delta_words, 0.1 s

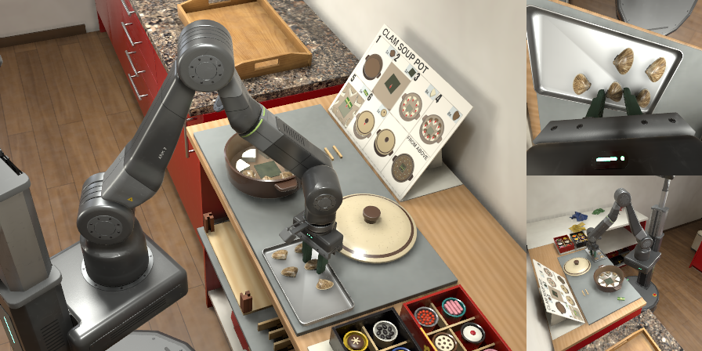R 142 1145 980, 0 100 0, -67 0 74, 33. Base. Camera 1179, 2 67 74, 100 -2 0

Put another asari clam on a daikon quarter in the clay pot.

R right 0 tipaway 0 close 6 B500500500
